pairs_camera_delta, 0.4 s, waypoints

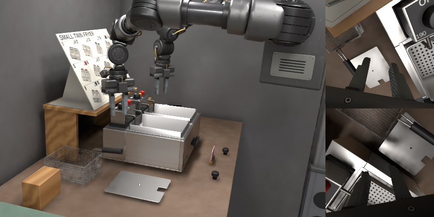R -10 -83 1619, -7 95 31, 83 -12 54, 34. L -160 13 1237, -1 98 21, 85 -10 51, 34. Base. Camera 1378, 6 -96 -29

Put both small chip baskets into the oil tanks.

R: position x=+19 y=-6 z=+92 rotation rx=+8.4 ry=-37.0 rz=-2.4 | L: position x=-62 y=+48 z=-69 rotation rx=+5.2 ry=-33.8 rz=-6.0 | base forward=+0 left=+0 turn_left=+0.0
